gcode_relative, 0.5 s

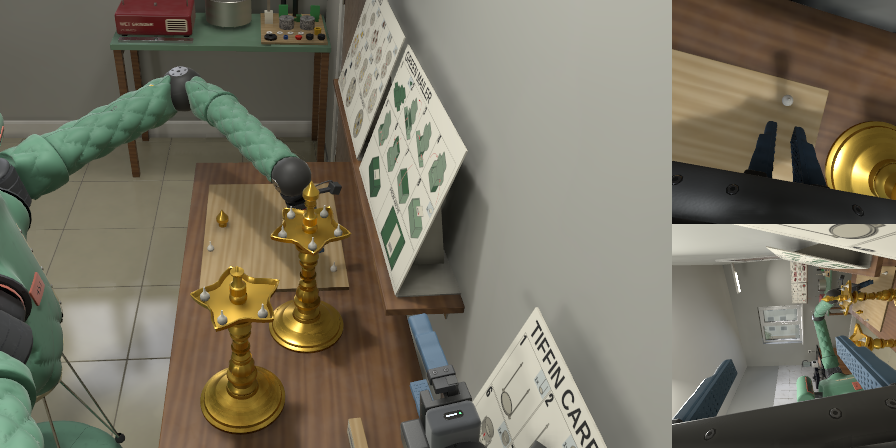R 625 -750 533, 15 99 7, 17 4 -99, 110. L 777 -4 95, 32 -7 -95, -22 -97 -1, 17. Camera 337 -1176 1087, 31 74 -59, 94 -34 5

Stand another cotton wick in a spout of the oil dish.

T1 G91 G1 X-0.9 Y-0.3 Z0.3
T2 G91 G1 X31.1 Y-8.6 Z-17.2 A0.2 B-0.4 C-1.3 S17.3
